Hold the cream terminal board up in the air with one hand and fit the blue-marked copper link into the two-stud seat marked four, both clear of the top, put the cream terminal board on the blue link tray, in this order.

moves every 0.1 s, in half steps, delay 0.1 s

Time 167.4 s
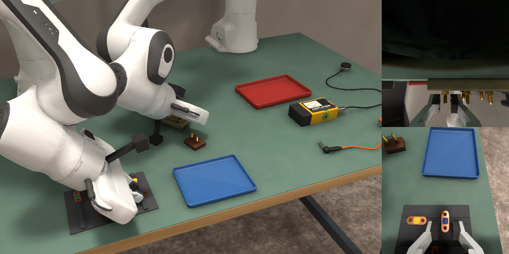C534 R474631381562575524536500407019e394504424 L497628453545564562419500559015e521532509

hold
L500500500
hold
R498500499500502500490 L500498500500498500485
hold
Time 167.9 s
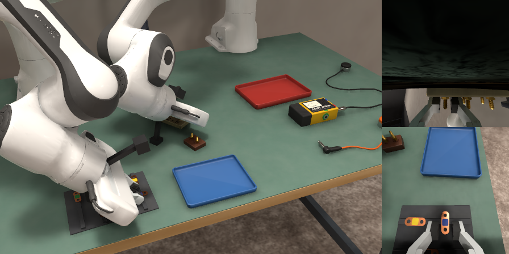C534 R474632381562575524536499407019e394505424 L497629453545564562419500558015e521533509

hold
hold
hold
R502500501500498500497
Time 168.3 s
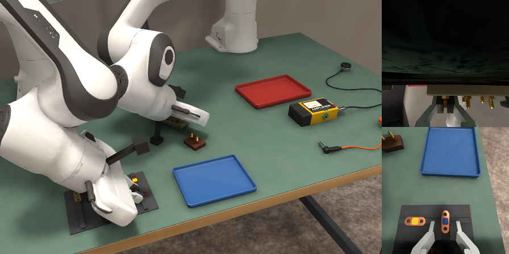C534 R474632381563575523535499406011e394505424 L497629453544564562418500558004e521533509

hold
R500500500500500500496
hold
hold
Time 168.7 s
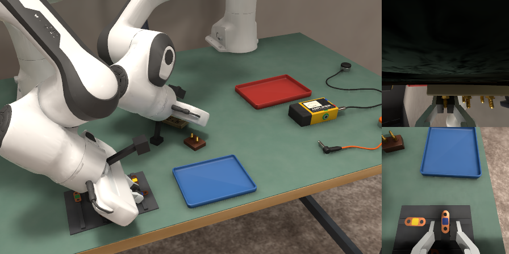C534 R474632381562575524536499407011e394505424 L497629453544564562418500558004e521533509

hold
R489474487 L509480514
R476448478500502500500 L517460523500498500500
R460436481500508500500e476454537 L522450514499478502500
R454442500501512498500 L524452502502456501500
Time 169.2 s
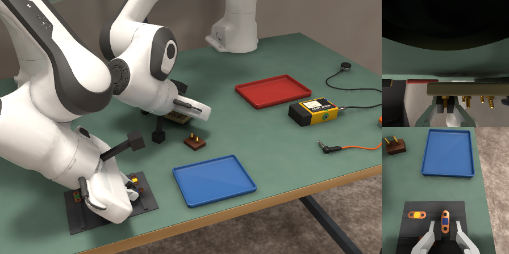C534 R472626378563575523535499406011e393501427 L499625456545564562418501558004e523526510

R449448514501516498500 L525458484502442501500
R450454525500518500500 L522462471502438501500
R451462537500518500500 L521468461502438501500
R450466546502518501500 L519472451502438501500
